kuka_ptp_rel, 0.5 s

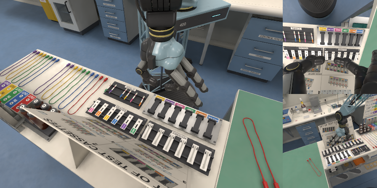R joints 59 23 23 116 -10 42 -68, 507 -354 186, 4 3 -100, 79 61 5, 24, tips 0 -27 158, 30 125 157, 0 21 160, -30 125 157. Torso joints 523. Camera 818 -538 565, -62 22 -75, 40 92 -5

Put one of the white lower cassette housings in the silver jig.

PTP_REL {A1 -0.08, A2 1.69, A3 -0.46, A4 -2.79, A5 -0.41, A6 1.20, A7 -0.43}
GRIP(17.8)
SET_thumb({thumb_x 0.0, thumb_y 1.1, thumb_z -0.6})
SET_index({index_x 0.0, index_y -1.0, index_z 1.0})
SET_middle({middle_x 0.0, middle_y -2.8, middle_z -0.6})
SET_ring({ring_x 0.0, ring_y -1.0, ring_z 1.0})
